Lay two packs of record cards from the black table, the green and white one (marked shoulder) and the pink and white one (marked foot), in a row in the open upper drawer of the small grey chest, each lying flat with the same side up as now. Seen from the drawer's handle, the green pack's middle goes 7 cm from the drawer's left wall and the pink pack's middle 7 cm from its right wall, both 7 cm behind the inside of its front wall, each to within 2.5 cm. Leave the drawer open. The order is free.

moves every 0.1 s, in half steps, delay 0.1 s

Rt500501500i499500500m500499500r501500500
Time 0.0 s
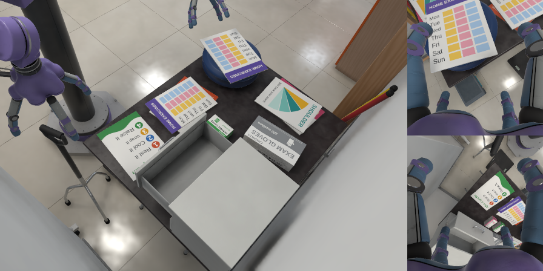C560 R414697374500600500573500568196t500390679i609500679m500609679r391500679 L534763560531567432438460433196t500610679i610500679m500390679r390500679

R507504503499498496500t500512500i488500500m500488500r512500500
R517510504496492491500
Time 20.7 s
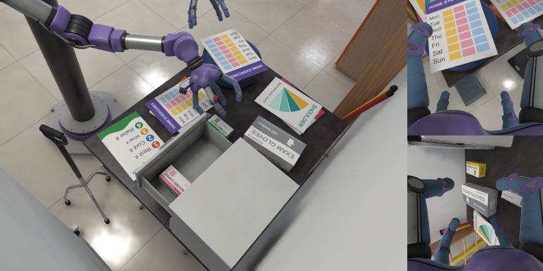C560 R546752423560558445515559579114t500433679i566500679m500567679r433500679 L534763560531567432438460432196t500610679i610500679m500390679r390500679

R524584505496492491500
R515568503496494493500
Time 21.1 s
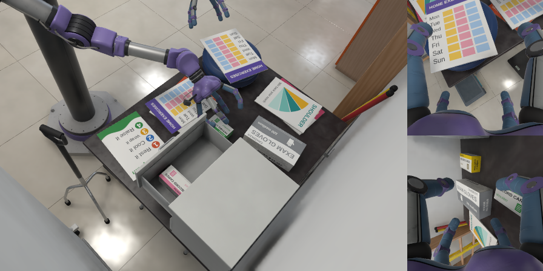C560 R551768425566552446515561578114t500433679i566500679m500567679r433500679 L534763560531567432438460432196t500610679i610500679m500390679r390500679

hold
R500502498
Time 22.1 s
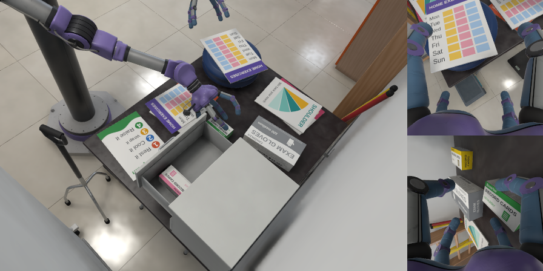C560 R552780425571550450511562578103t500439679i561500679m500562679r438500679 L534763560531567432438460433196t500610679i610500679m500390679r390500679

R496524501t500513500i498500500m500488500r513500500
R498514500t500512500i503500500m500501500r513500500
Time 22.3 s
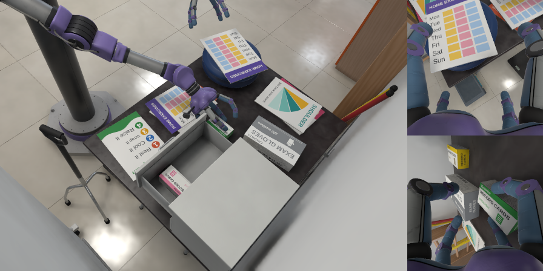C560 R552783426572550452509562578090t500446679i555500679m500555679r445500679 L534763560531567432438460433196t500610679i610500679m500390679r390500679

R500508500500498500500t500513500m501503500r513500500
Rt500512500r513500500
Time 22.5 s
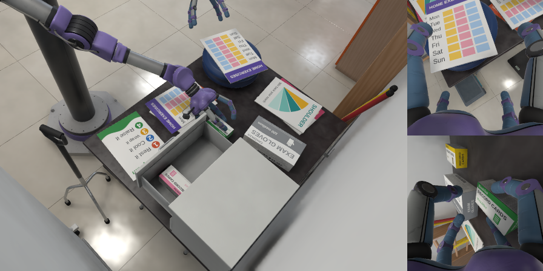C560 R552785426572550452509561578079t500455679i557499679m499554679r454500679 L534763560531567432438460433196t500610679i610500679m500390679r390500679

Rt500502499i494500499m501492499r503500498
Rt500503498i486500498m500484498r507500497
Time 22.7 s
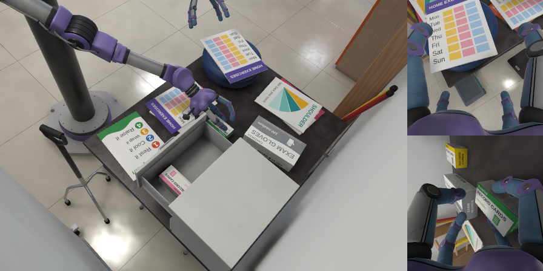C560 R552785426573550453509562578075t500462679i558500679m500556679r461500679 L534763560531567432438460433196t500610679i610500679m500390679r390500679

Rt500506497i481500497m500479496r510500496
hold
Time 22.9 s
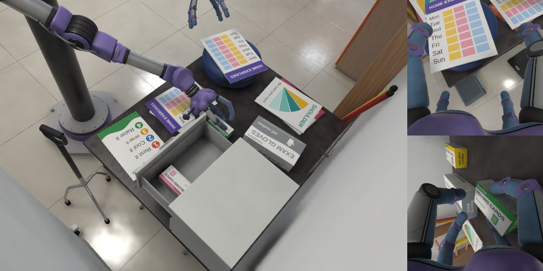C560 R552785426573550453509562578068t500462678i553498678m498549679r463500677 L534763560531567432438460433196t500610679i610500679m500390679r390500679

R500498500r506500498
R502496500
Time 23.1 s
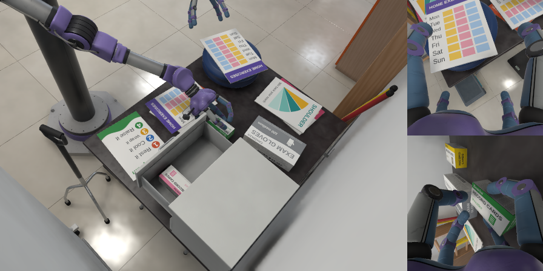C560 R552785426573550453509562578058t500468676i549494678m494545678r470500676 L534763560531567432438460433196t500610679i610500679m500390679r390500679

R502494500
R502490500
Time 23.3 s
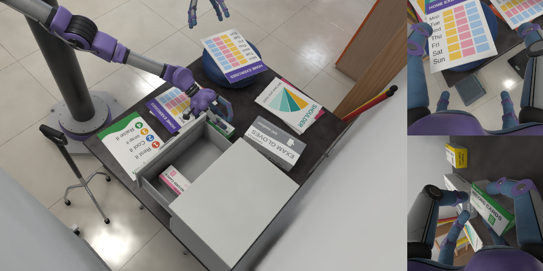C560 R552784426573550453509562578057t500468676i549494678m494545678r471500675 L534763560531567432438460433196t500610679i610500679m500390679r390500679

R502488500500504500500
R505476497500506500500
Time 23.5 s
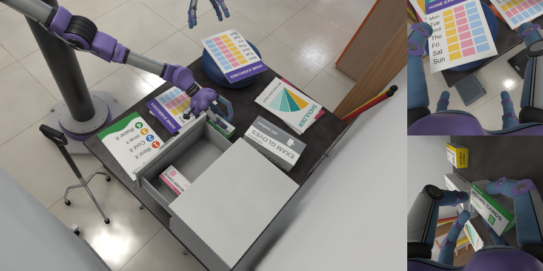C560 R552783425573550453509562578057t500468676i549494678m494545678r471500675 L534763560531567432438460433196t500610679i610500679m500390679r390500679

R509460494500508502500
R508444492501508504500
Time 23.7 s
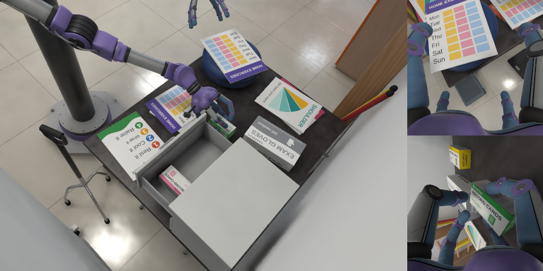C560 R553781425571550451511562578057t500468676i549494678m494545678r471500675 L534763560531567432438460433196t500610679i610500679m500390679r390500679

R510426490501510504500
R510414488501512506500
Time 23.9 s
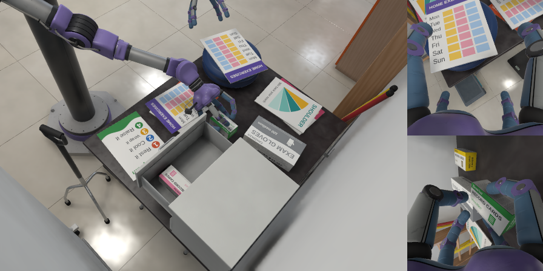C560 R553774424569551449512561578057t500468676i549494678m494545678r471500675 L534763560531567432438460433196t500610679i610500679m500390679r390500679

R509402484501512506500
R506398480504510507500
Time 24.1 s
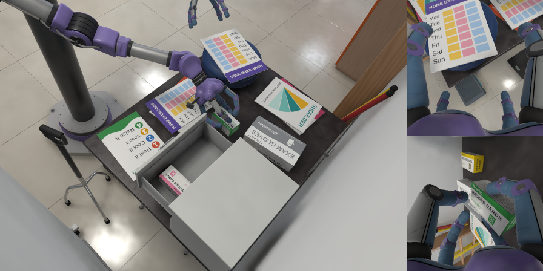C560 R554764422566553446515561578057t500468676i549494678m494545678r471500675 L534763560531567432438460433196t500610679i610500679m500390679r390500679

R504398479504510507500
R501396475506508507500
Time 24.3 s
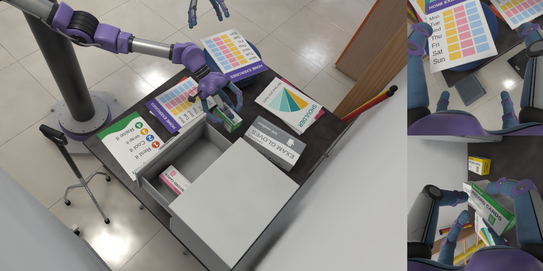C560 R555754420562555445516561578057t500468676i549494678m494545678r471500675 L534763560531567432438460433196t500610679i610500679m500390679r390500679

R498398474506506507500
R495398466506506507500
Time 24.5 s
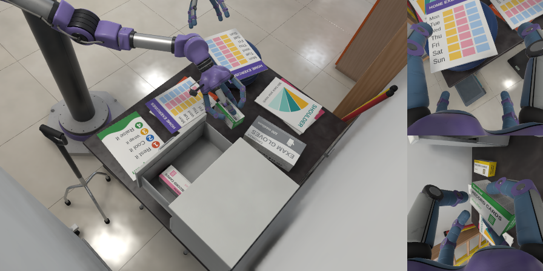C560 R555743418560558444516559579057t500468676i549494678m494545678r471500675 L534763560531567432438460433196t500610679i610500679m500390679r390500679

R492402463508504508500
R486406454508504510500
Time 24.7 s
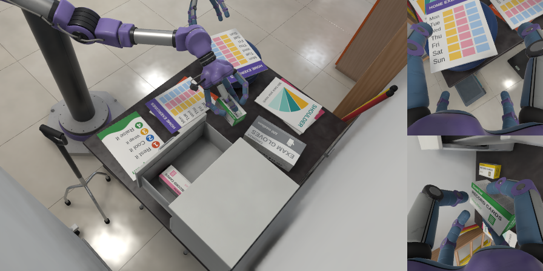C560 R554733414557560444516558580057t500468676i549494678m494545678r471500675 L534763560531567432438460433196t500610679i610500679m500390679r390500679

R479414441508502510500
R472430430510502510500
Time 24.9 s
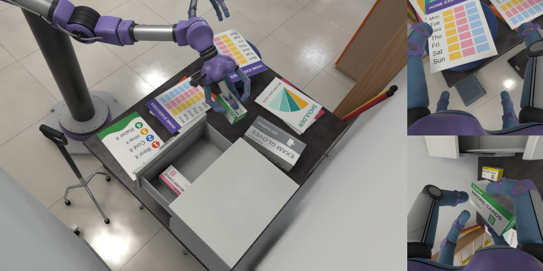C560 R552723409554564446515556581057t500468676i549494678m494544678r471500675 L534763560531567432438460433196t500610679i610500679m500390679r390500679

R464446420511502512500
R456462413513500513500
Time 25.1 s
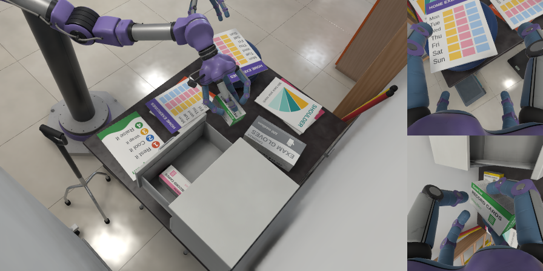C560 R549716402552568448513553583057t500468676i549494678m494544678r471500675 L534763560531567432438460433196t500610679i610500679m500390679r390500679

R454480410513500513500
R452500412513500512500
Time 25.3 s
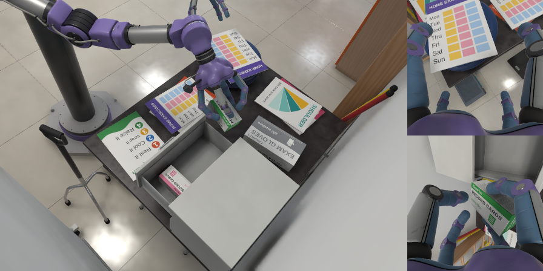C560 R544713392548573451511550586057t500468676i549494678m494544678r471500675 L534763560531567432438460433196t500610679i610500679m500390679r390500679

R457520423513500512500
R464530436512498510500
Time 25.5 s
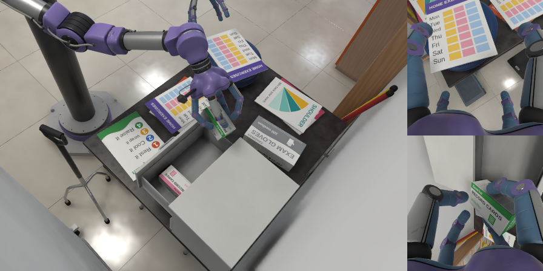C560 R539714383545577455509547588057t500468676i549494678m494544678r471500675 L534763560531567432438460433196t500610679i610500679m500390679r390500679

R471536451510498508500
R479532470507500505500
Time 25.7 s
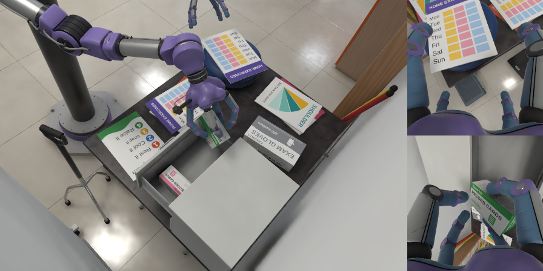C560 R535718377543580458506543590057t500468676i549494678m494544678r471500675 L534763560531567432438460433196t500610679i610500679m500390679r390500679

R491516486
hold
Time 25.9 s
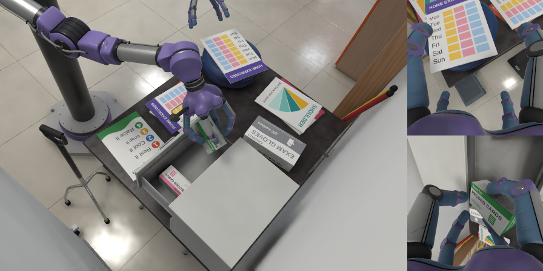C560 R533721375542582460506541591057t500468676i549494678m494544678r471500675 L534763560531567432438460433196t500610679i610500679m500390679r390500679

hold
hold
hold
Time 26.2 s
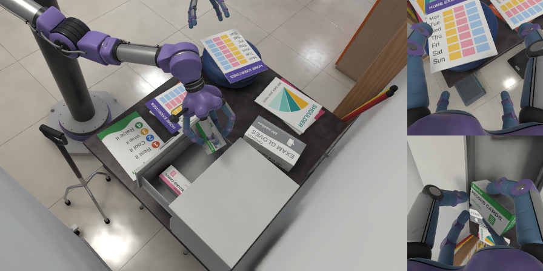C560 R533721374542582460506541591057t500468676i549494678m494544678r471500675 L534763560531567432438460433196t500610679i610500679m500390679r390500679

hold
hold
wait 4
